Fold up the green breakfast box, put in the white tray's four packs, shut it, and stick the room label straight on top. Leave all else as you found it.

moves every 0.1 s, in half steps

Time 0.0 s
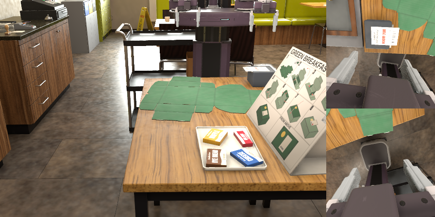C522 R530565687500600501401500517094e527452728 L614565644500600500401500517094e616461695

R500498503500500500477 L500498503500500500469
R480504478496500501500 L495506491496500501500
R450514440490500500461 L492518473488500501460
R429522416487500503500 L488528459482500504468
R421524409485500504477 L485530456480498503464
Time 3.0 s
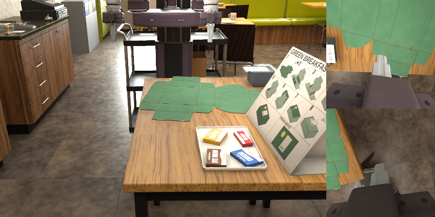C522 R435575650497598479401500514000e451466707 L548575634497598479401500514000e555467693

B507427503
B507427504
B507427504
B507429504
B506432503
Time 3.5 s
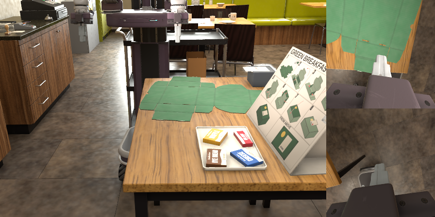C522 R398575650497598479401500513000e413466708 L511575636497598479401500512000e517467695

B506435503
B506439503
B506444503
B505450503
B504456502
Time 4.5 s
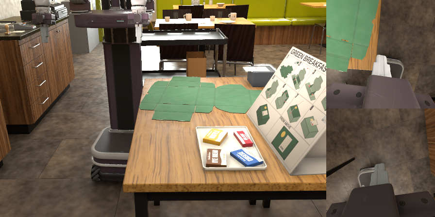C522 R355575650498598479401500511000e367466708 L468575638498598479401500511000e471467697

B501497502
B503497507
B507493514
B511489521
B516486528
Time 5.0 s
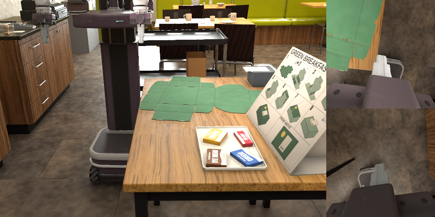C522 R358575644498598479400500506000e365466703 L472575637498598479400500506000e470467696

B520482535
B523479542
B527476548
B530473554
B533470560
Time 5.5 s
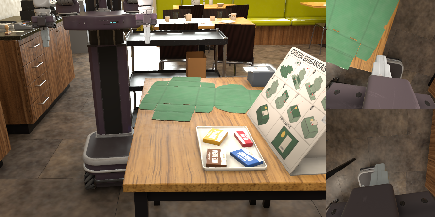C522 R367575622502598479401500489000e364467683 L480575634502598479401500489000e469467693

B537468565
B540466570
B542464574
B544462577
B546461580
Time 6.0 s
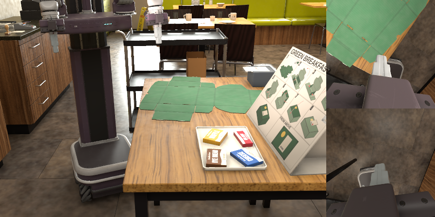C522 R388575590508598480407500463000e369467649 L494575632508598481407500463000e468467686

B547460583
B548459585
B549459586
B550459587
B549459587
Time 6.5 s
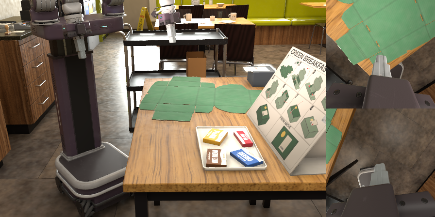C522 R423575562513598484423500436000e387466613 L510575635513598484423500436000e469467678

B549459586
B548459584
B547460582
B545461579
B543463576
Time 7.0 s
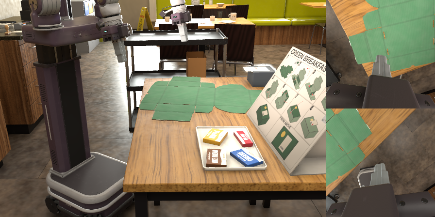C522 R463575547518598489446500416000e414466584 L525575643518598489446500416000e472467672

B541465573
B539467569
B536468564
B532471558
B529474552
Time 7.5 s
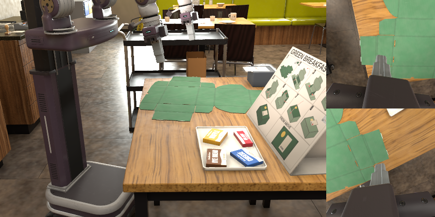C522 R497575544520598493467500405000e441466568 L534575652520598493468500405000e476467667

B526477546
B522480540
B518483533
B514487526
B510490519
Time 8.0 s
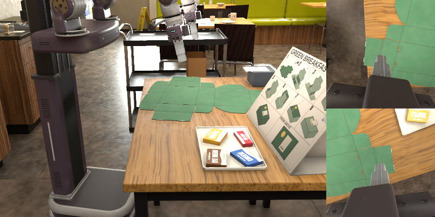C522 R515575546520598496480500402000e458466562 L538575657520598496480500402000e479467665

B506494511
hold
hold
hold
R498502501 L498502501
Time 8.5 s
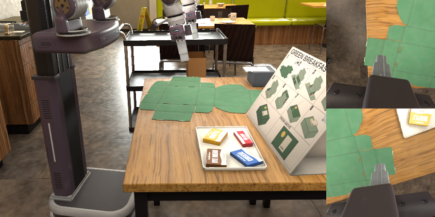C522 R517575546521598496481500402000e460466561 L538575658521598496481500402000e479467665

R500516500e503518500 L500514500e503518500
R499530498e500534500 L499530498e500534500
R497542500e500546500 L497544500e502546499
R498550501e506550498 L498552501e506550501
R498550501e507550499 L498550501e507550499
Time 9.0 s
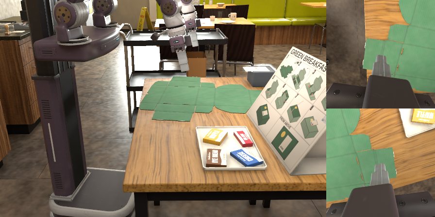C522 R517584546521598496481500402000e461475561 L538584658520598496481500402000e480476665

R498546501e504546499 L498546501e504546499
R497540500e502544499 L497540500e502544499
R497540500e502544499 L497540500e500544500
R497540500e500544500 L497538500e500544500
R498540501e500544500 L498540501e500544500
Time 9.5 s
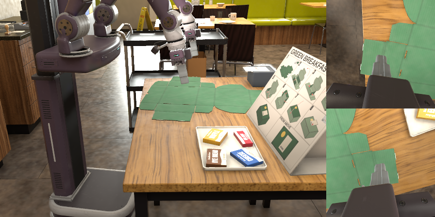C522 R517597546521598496481500402000e461487561 L538597658520598496481500402000e480488665

R498538501e500542500 L498538501e500544500
R497530500e496538501 L498530501e496538501
R497514500e496524501 L497514500e496522501
L497502500
hold
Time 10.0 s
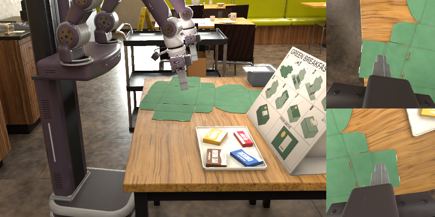C522 R517602546521598496481500402000e460494561 L538602658521598496481500402000e479495665

hold
hold
R530544497501500507500 L533542497502500506500
R559584494503498513500 L563584493501500512500
R568602495503498513500 L569604491501498514500
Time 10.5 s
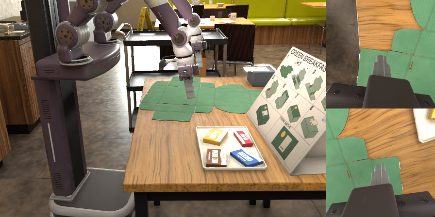C522 R525614545514599497482500402000e469503560 L547614657514599497481500402000e488504664

R553590496503500510500 L553594494501498512500
R529574498501500504500 L530576497
R510560500500500500500 L512560499500500500500
R503534500 L503536500
R503512500
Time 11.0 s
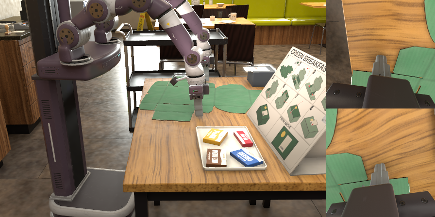C522 R531629545510599498481500402000e480520558 L553629656510599498482500402000e499521663

hold
R501500502
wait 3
R500500500 L500504500
R500502500 L500502500
L500500500
hold
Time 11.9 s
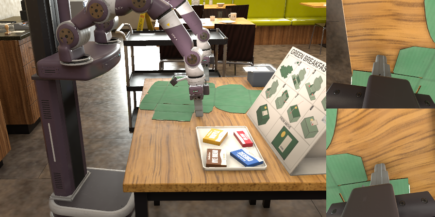C522 R531630545510599498481500402000e480521558 L553629656510599498482499402000e499522662

hold
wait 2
B497498503
B488492508
R498502501500500500500 B476484516
L486502501 B464476523
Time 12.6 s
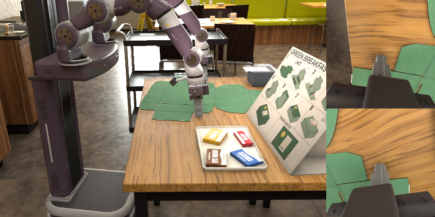C522 R530630545511599498484500401000e476520557 L549629657511599498484499401000e493521662

B456471528
B451468531
B451468532
B455470529
R500502500 L502502499501500502500 B462475524
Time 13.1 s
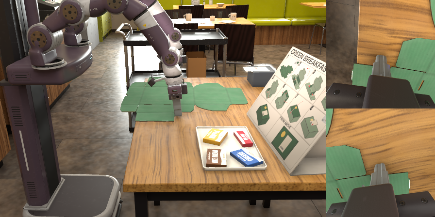C522 R509630548511599499495500400000e457521553 L516629661511599499495499400000e462522660

B472482518
B485490510
hold
L504502505
hold
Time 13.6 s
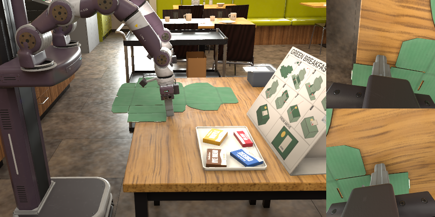C522 R502630547510600500498500400000e450521552 L506629661510599500499500400000e452522658

hold
hold
R489466509501500494511 L507460502503506488500
R475436517499500488539 L518424504508512471500
R454430526500500480500 L519416508512520450500
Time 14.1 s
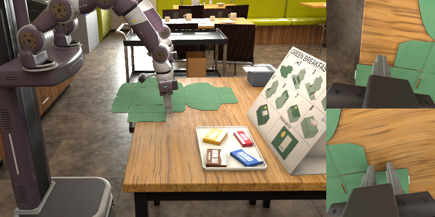C522 R501624549513599499498500400039e447514553 L509622661519598501495503400000e449515658

R439446533500500474511 L518434506515526438500
R434466539499498473500 L517454509520530438500
R433480545499494473500 L521472511525530445500
R430490553501488472500 L523484513529532449500
R420496563504486469510 L520488510531538453500
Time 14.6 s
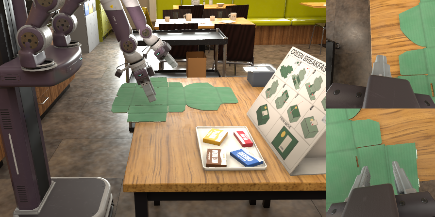C522 R484615560538593501503500400050e433498559 L514611664566575506475529407000e441508658

R415504577505488473500 L515496503525542470500
R417510583507490479517 L510508497513548495500
R431514577506496488500 L506514495500550510500
R448514564503502498500 L502512496491552515500
R459514555502506503500 L498512497484552515500
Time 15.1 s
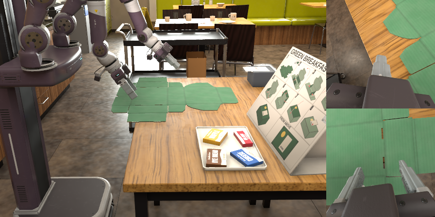C522 R465617579552585505508501400077e427499573 L517612663570569480442538428000e443512667

R460516556502508503517 L496512498481554518500
R450520569500510503500 L495514497480560520500
R443522580498514504500 L492518499484566525500
R457516559498510504500 L490520500485572527500
L490522503487572528500
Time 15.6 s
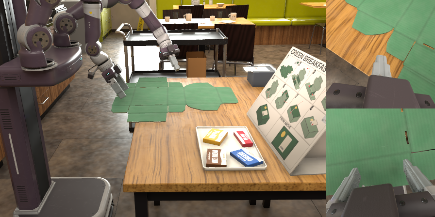C522 R453622595550586498498499400094e420503593 L516616662531573439406514469000e451526680

L489538496490560523500
R499500496 L490552485492544516500
L493540485496524508500
L497518492
L498502497499500498500
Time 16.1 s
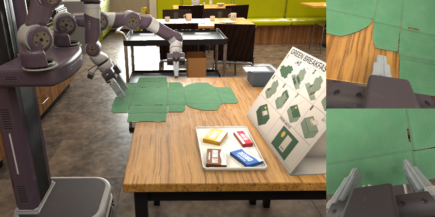C522 R453623595550587499498500400094e420503593 L514625660498571430400500502000e456554680

hold
L500498497500500500500
hold
R499498498 L499498498
R498498497
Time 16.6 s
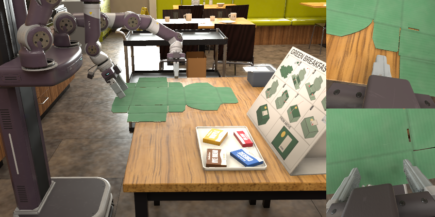C522 R453622595550587499498500400094e420503593 L514625660498571429400500503000e456555680

R498498497
hold
hold
R500518500499502498500
R500538500
R503542500
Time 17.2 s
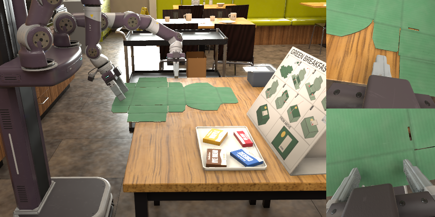C522 R453625595550587498497499400094e422507595 L514625660498571429400500502000e456555680

R503534500
R503532498
R503530498 L498498494
R503518498 L497500474
L497502454
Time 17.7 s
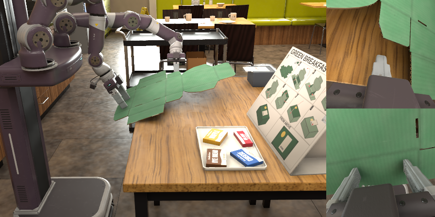C522 R454635596550587498497499400094e426515598 L514625658498571429400500502000e457553679

R498498497 L494502444
R496496498 L495502445
R496480498 L496500465
R494460499 L497498487
R492452499
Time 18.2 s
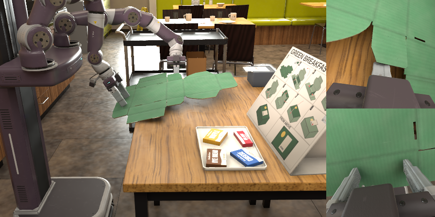C522 R454630595550586498497500400094e424511597 L514626648498571429400500502000e458548674

R501452502503496498478
R552452502512476483500
R602454504521454471464
R611464505519440472500
R593472506512432480492
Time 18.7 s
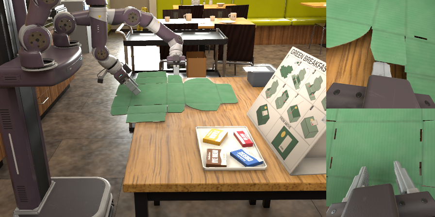C522 R470619597559577524526509404056e429506580 L514626648498571429400500502000e458548674

R569480504500424490500
R552490498488418497492
R539498492481418502500
R534504488480418503500
R523512484478418502500
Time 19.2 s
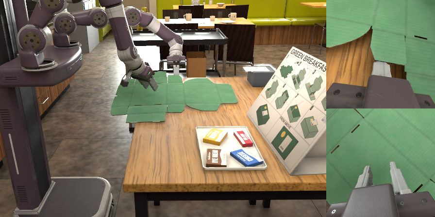C522 R484617598531580552584503445040e440507564 L514626648498571429400500502000e458548674

R511520479480420500500
R501526479484432500500
R496528482487448500500
R495530491493470501500
R498530497
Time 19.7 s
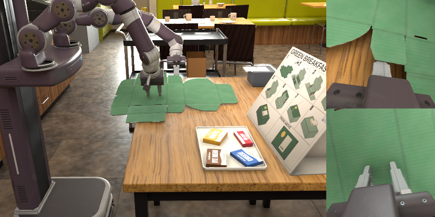C522 R486623593503586550600499495040e448515562 L514626648498571429400500502000e458548674

R497532500500498500500
R497530500
R496522498
hold
hold
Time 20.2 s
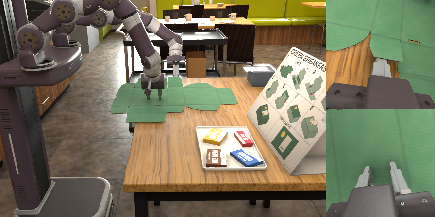C522 R485627593501586551600500497040e450518561 L513626648498571429400500502000e458549674

hold
hold
hold
L502498496
L501496494
L501496494
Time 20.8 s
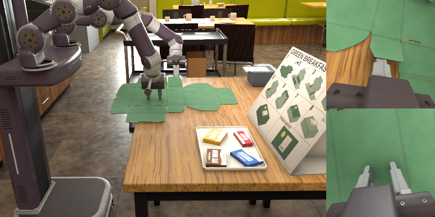C522 R486627593501586551600501497040e450518561 L514626648498571429400500502000e458549674

hold
hold
L497484480
L496470462
L495460455500502500500
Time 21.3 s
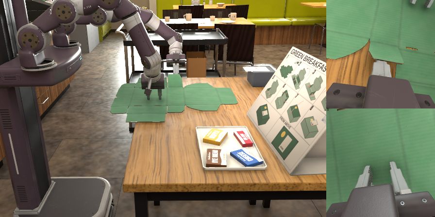C522 R486627593501586551600501497040e450518561 L513622643498571429400500502000e458544672

L497462457
L499468453
L499478447
L500492444
L498504446
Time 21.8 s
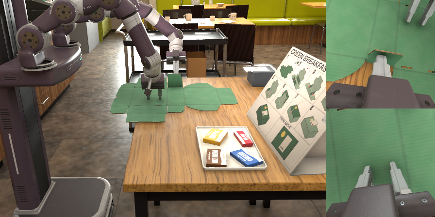C522 R486627593501586551600501497040e450518561 L513616630498571429400500503000e458536665

L498516448
L500524452
L501534459
L498538466
L498526481
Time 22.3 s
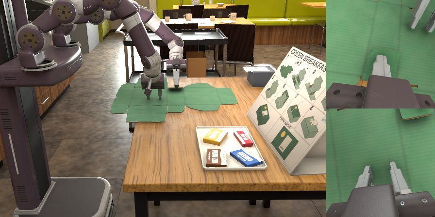C522 R486627593501586551600501497040e450518561 L512624620498571429400500503000e460540658

L499504498
L502464534
L502430567
L500416584
L491420579503498498518
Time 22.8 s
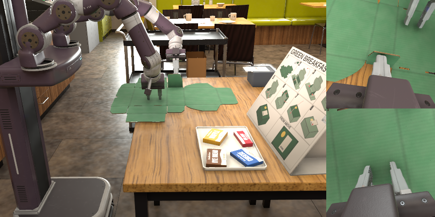C522 R486627593501586551600501497040e450518561 L512611634499571429400501502003e458533665

L459444548510494490500
L423472515516488482521
L397492495521486476500
L387500489526484475517
L384508482526486477500
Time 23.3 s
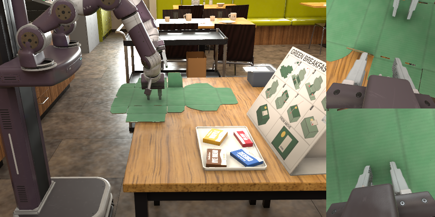C522 R486627593501586551600501497040e450518561 L493606637520578441402519492056e443505664

L385518476522486480514e439442464
L389532465519488485500e459472461
L394544459516492488514
L399548452516492488500
L402548453516492488511
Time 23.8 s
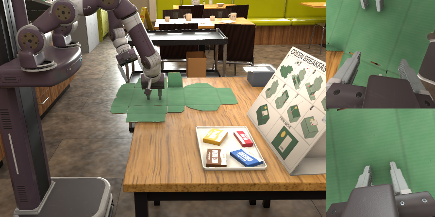C522 R486627593501586551600501497040e450518561 L462616626540582458408537486094e431499653

Re507512502 L411550458514492489500e471540434
L430550469510492490500
L459552484506496495500
L491552495
L524538499
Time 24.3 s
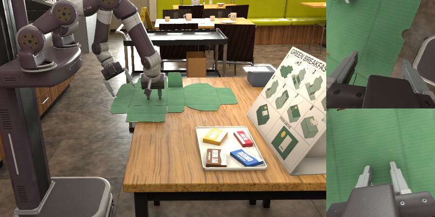C522 R486627593501586551600501497040e450518561 L450629621546582465411544485094e430512640

L543514499500500500500
L533480500
L513454497500500500497
L510440497
L516442495500500500486
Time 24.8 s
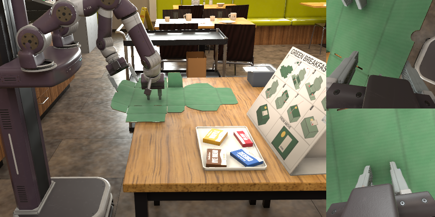C522 R486627593501586551600500497039e450518561 L456621621545582465411543486081e428507642

L529448492499502506500
L539456492499502511486
R497522500 L549466492500504516500
L554480491499506518482
L558496493500508520500
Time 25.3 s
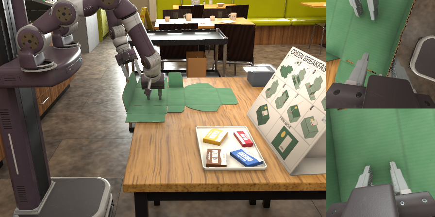C522 R486627593501586551600500497039e450518561 L466613619532587463405531491050e427497644

L558510496500508520486
L556524497501506517500
L550528499500504513500
L533520500
L516508500
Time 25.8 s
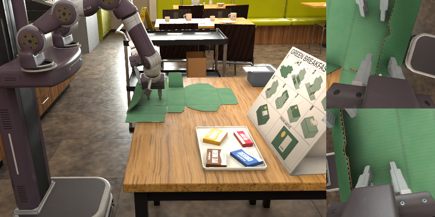C522 R486627593501586551600501497039e450518561 L476618618519591462402519495036e440501644

hold
hold
hold
hold
hold
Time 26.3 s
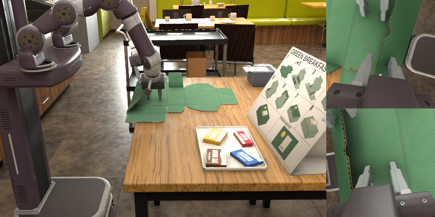C522 R486627593501586551600500497039e450518561 L476618618519591462402519495036e440501644

L482470506501498492500
L457438516500496484500
L443426524500496484500
L442434533500498487481
L439462545499502488500
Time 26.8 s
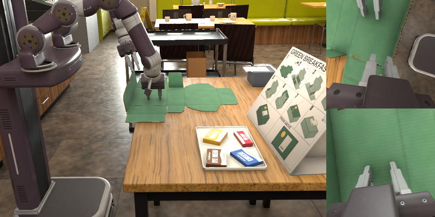C522 R486627593501586551600501497040e450518561 L464603624531587462405531493017e424489648

L432492556500508490479
L433512563500510490500
L438524567500512490500
L459540571499510493500
L480556572499508493500
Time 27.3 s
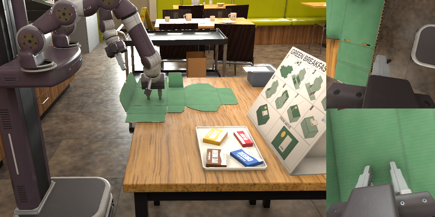C522 R486627593501586551600500497039e450518561 L450609642536584458408539500000e419491662

L496564566501506494500
L504562553501506494500
L518556519
L531546491
L544518485
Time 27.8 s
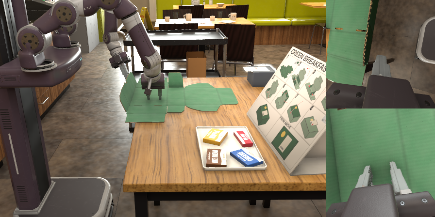C522 R486627593501586551600501497039e450518561 L453623650537582456409542504000e429507674

L552490495503498500512
L548478490
L540480474502500499536
L528486455
L520488441499500498519
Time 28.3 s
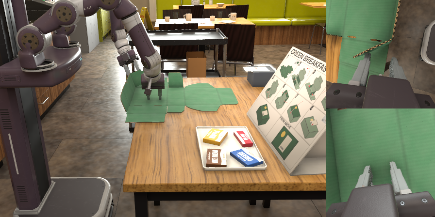C522 R486627593501586551600501497039e450518561 L464620643537583458409542504056e432504666

L509494434
L503498432500500500497
L491502433
L485504438500500500479
L478510449
